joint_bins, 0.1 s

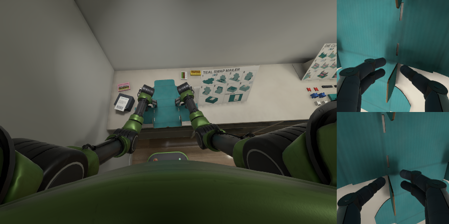R joints -12 14 66 -21 -81 -75, 540 -121 51, 4 33 -94, -3 94 33, 26, tips 0 -22 145, 12 21 146, -12 21 146. L joints -15 14 65 -21 -83 -70, 537 97 50, 5 -32 -94, 0 95 -32, 26, tips 0 22 145, 12 -21 146, -12 -21 147. Torso joints 797. Base. Camera 91 -3 978, 38 -2 -92, -6 -100 0

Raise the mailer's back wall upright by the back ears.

128 133 121 128 130 128 53 128 128 128 128 128 128 128 128 128 129 133 121 128 130 128 53 128 128 128 128 128 128 128 128 128 128 128 128 128
